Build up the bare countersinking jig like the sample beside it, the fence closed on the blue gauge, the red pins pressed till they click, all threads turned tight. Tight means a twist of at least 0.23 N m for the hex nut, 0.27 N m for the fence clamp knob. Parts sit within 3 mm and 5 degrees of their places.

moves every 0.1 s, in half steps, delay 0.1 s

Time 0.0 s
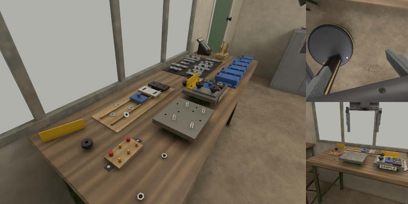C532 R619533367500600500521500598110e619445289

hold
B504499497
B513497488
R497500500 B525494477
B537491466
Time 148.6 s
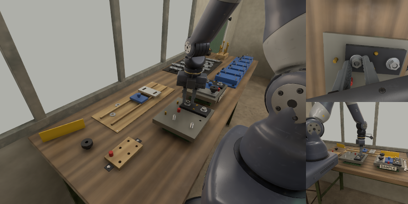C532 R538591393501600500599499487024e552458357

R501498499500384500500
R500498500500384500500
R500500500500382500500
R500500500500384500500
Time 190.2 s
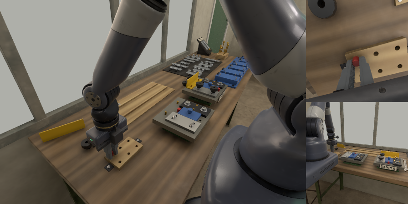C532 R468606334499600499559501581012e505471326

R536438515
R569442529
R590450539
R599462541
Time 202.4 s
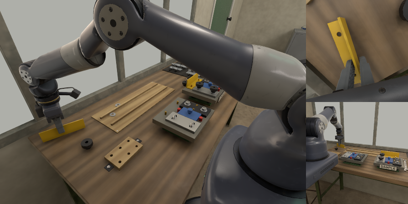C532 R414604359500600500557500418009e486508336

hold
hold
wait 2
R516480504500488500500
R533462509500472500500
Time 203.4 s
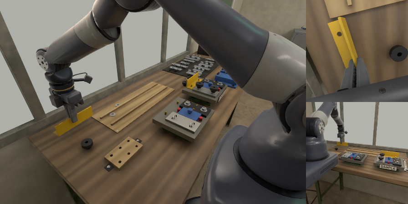C532 R429594364500600500590500456003e494492338

R613466535500394500500
R611468537501394499500
R613472535501392499500
R614474537501392499500
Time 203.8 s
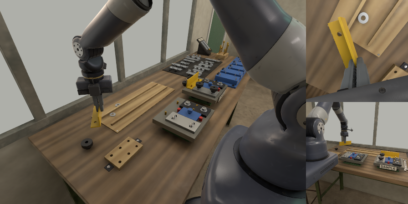C532 R453587372499600500594501533003e508475342

R613476535501392499500
R613478535501392499500
R614480534500392500500
R615482535500392500500
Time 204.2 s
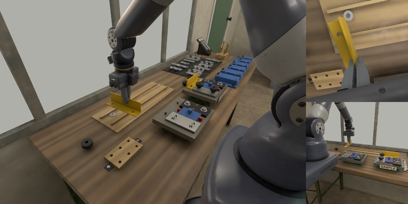C532 R478582380500600500541500591003e522464345

R613484535501392499500
R613488535501390499500
R614494537501390499500
R608500534501396499500
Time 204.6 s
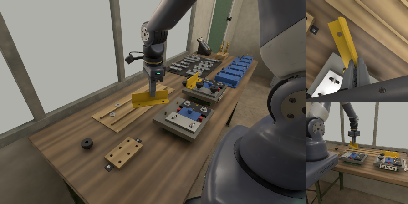C532 R502580388499600499462500592003e536457347

R586510526501418499500
R557520518500444500500
R527518509500472500500
R509512503
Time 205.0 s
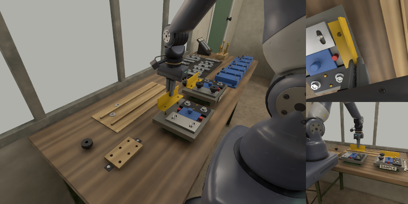C532 R518583393499600499420500560003e544456351

R500504500501498499500
hold
hold
hold
hold
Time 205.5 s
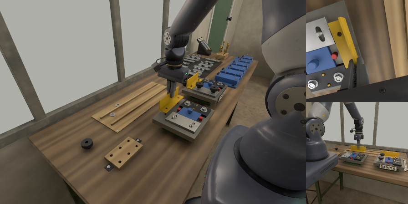C532 R519584393500600500419500558003e544457352

hold
R499500499
hold
hold
R501498499
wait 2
R501502496
R500506494
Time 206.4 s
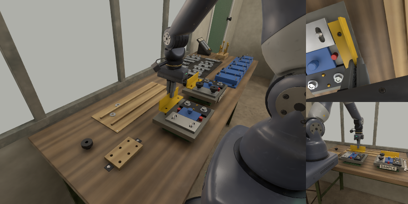C532 R518584393500600500419500558003e544457352

R500510494
R500514497
R501516499
R501516499
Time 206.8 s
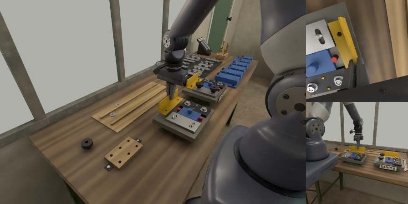C532 R518586392500600500419500558003e543458353

R501516499
R501514499
R501508499
hold
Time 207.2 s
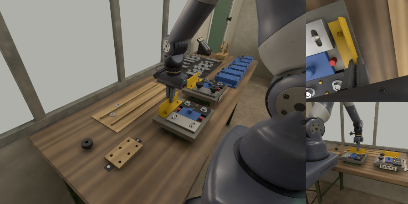C532 R518590392500600500419500558003e541460355

hold
R501504499500500500510
R501504499500500500509
hold
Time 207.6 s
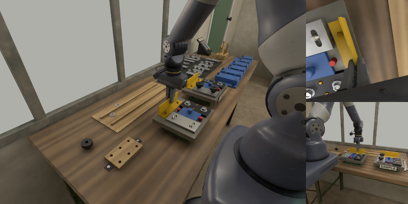C532 R518590392500600500419500559009e541460355

hold
R500486500
R501464501
R496438502500504500500
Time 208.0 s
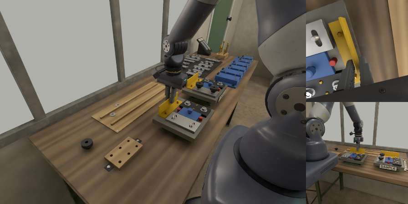C532 R518589392500600500419500558012e542459355

R487416499500512500500
R458430498499530501500
R419470498499558501500
R395508497500576500529
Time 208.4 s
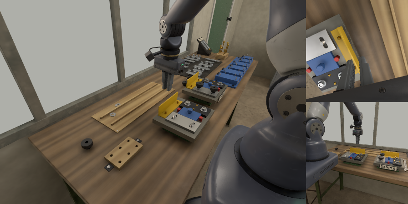C532 R512574392500600500430500571012e545453346

R390526497500580500500
R391534496499580501500
R392540497499578501500
R397544498499576501500
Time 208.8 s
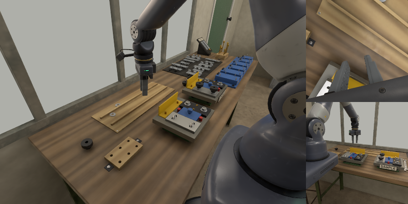C532 R488580391500600500482500598036e532461349

R400548498500576500500
R404554497501572501500
R408560495500568503500
R425558498500556503500
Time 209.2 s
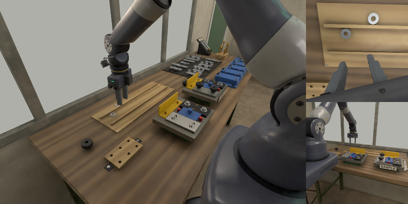C532 R466591391500600500536500593041e516474353

R450552500500538500500
R476538499500522500500
R493520499
R500508500
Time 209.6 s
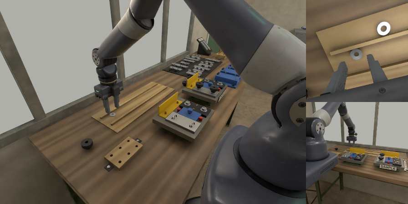C532 R456601390501600499559500581041e507486355

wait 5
R503498500
hold
R503498500
hold
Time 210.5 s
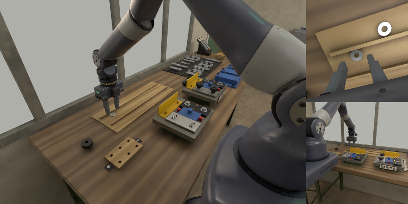C532 R456602390500600500559500581041e506486355

hold
R499512501
R496524504500500503500
R496528504
R500520503
R503514500
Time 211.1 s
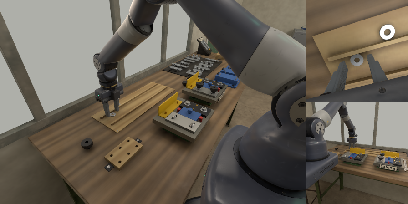C532 R455606391499600499559501581041e505489356

R503508500
R501504499
R501502499500500500460
hold
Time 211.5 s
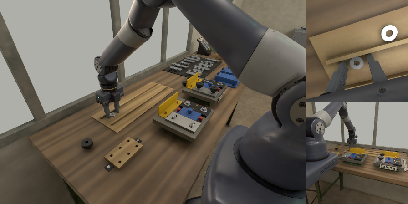C532 R455608391499600500559501581041e504491357

hold
R500502497
hold
hold
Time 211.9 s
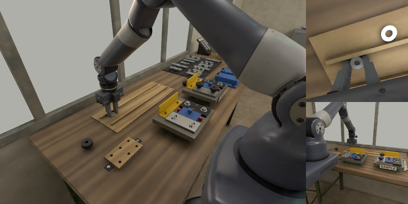C532 R455608391500600500558500581026e504491357

R503496497
R506488494
R511472494
R520456494
R542446485
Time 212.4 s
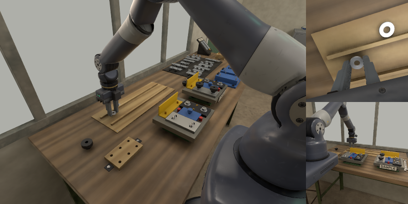C532 R457605390499600500558501581026e506488356

R566444474
R580446468
R585450465
R587456464
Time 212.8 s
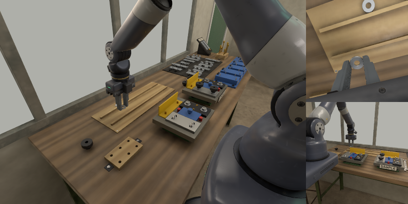C532 R471593385499600500558501581026e515474351

R590458464
R591462465
R591466465
R592468464
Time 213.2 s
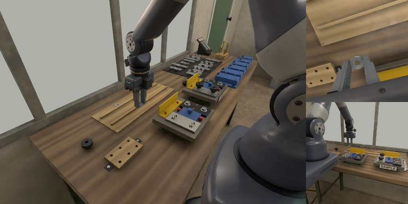C532 R490585377499600500558501581026e528461345

R592470464
R594476462
R595480461
R595486464
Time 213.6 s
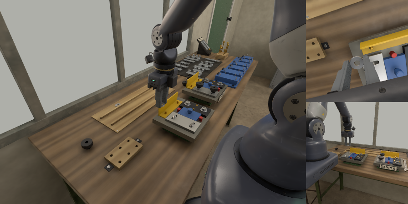C532 R511579369499600500558501581026e542451337

R595496464
R592512464
R581528467
R557540477
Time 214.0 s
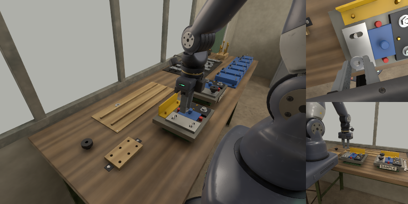C532 R531580361499600499558501581026e553446331

R529542489
R508530497
R501516499
R501506499
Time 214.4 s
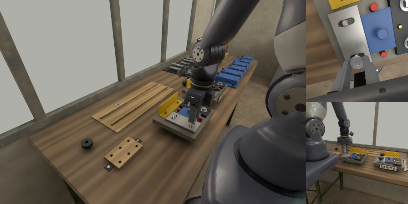C532 R536587359499600499559501581026e551448338

hold
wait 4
R499500501
hold
hold
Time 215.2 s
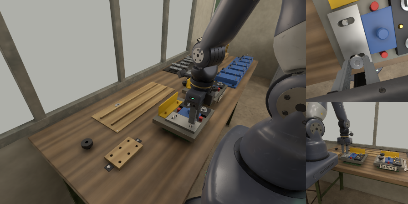C532 R536588359499600499559501581026e551449339

R500500500
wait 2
R501504499
R501508499
R501512499
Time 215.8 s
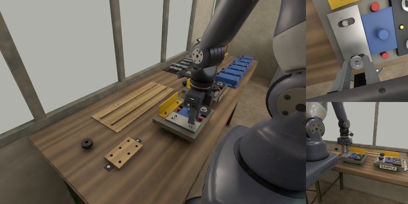C532 R536589359499600499559501581026e550449339

R501514499
R500514500
R500512500
R500510500
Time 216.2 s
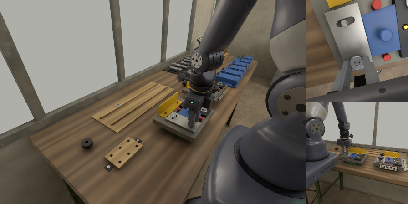C532 R536592359499600499559501581026e548451343

R501510499
hold
hold
hold
